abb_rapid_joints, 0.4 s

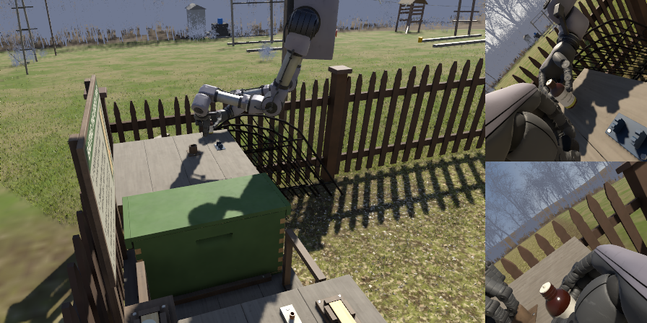R joints 9 -5 69 77 -49 -15, 506 -3 70, -1 95 -31, 100 1 0, 26, tips 14 26 124, 22 67 125, 5 68 125, -11 40 62, -27 37 56. L joints 13 -5 87 33 -87 -76, 490 122 82, 9 -5 -100, -22 97 -7, 15, tips 15 -32 124, 22 -61 125, 5 -63 125, -11 -40 62, -27 -38 56. Torso joints 606. Base. Camera -51 1675 783, 20 -86 -47, -98 -22 -1
T_ROB_R: MoveAbsJ [8.7,-4.6,68.8,77.0,-49.0,-15.3], vmax, fine, tool0;
T_ROB_R: g_MoveTo 26.1;
T_ROB_R: Set_thumb [13.7,26.2,123.9];
T_ROB_R: Set_index [22.2,66.8,125.2];
T_ROB_R: Set_middle [5.0,67.8,124.8];
T_ROB_R: Set_ring [-11.4,40.1,62.2];
T_ROB_R: Set_little [-27.1,37.5,56.3];
T_ROB_L: MoveAbsJ [13.3,-5.3,87.4,33.4,-86.6,-76.0], vmax, fine, tool0;
T_ROB_L: g_MoveTo 14.8;
T_ROB_L: Set_thumb [15.2,-32.1,123.9];
T_ROB_L: Set_index [21.7,-60.8,124.8];
T_ROB_L: Set_middle [5.0,-62.9,125.4];
T_ROB_L: Set_ring [-11.4,-39.9,62.2];
T_ROB_L: Set_little [-27.1,-37.6,56.4];
Set_torso [605.5];
Set_base [0.0,0.0,0.0];

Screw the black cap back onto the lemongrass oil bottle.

T_ROB_R: MoveAbsJ [7.9,-6.0,85.1,65.4,-51.3,-4.6], vmax, fine, tool0;
T_ROB_R: g_MoveTo 11.4;
T_ROB_R: Set_thumb [19.0,62.7,108.2];
T_ROB_R: Set_index [20.2,46.8,118.2];
T_ROB_R: Set_middle [5.0,48.5,116.6];
T_ROB_R: Set_ring [-11.4,40.1,58.3];
T_ROB_R: Set_little [-27.1,37.5,53.4];
T_ROB_L: MoveAbsJ [8.8,-3.0,100.1,43.3,-78.8,-70.9], vmax, fine, tool0;
T_ROB_L: g_MoveTo 0.0;
T_ROB_L: Set_thumb [19.3,-67.5,106.8];
T_ROB_L: Set_index [20.7,-43.4,117.6];
T_ROB_L: Set_middle [5.0,-42.8,115.2];
T_ROB_L: Set_ring [-11.4,-39.9,58.2];
T_ROB_L: Set_little [-27.1,-38.6,53.0];
